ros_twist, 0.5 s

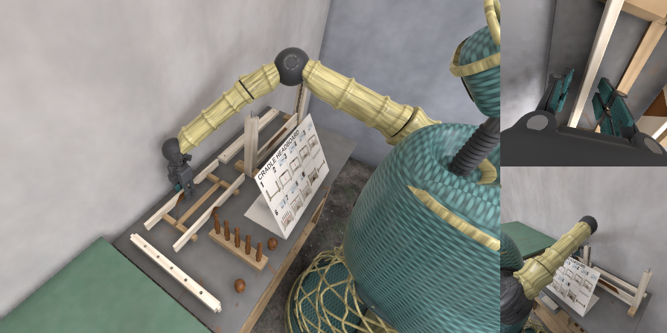R 786 226 35, 0 0 -100, -100 -8 0, 46. Base. Camera 163 591 919, 42 -53 -74, -78 -63 2

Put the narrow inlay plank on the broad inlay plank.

twist: {linear: {x: 0.000, y: 0.000, z: -0.001}, angular: {x: -0.01, y: 0.00, z: -0.01}}
gripper: {position: 0.006}
cmd_vel: {linear: {x: 0.000, y: 0.000}, angular: {z: 0.000}}
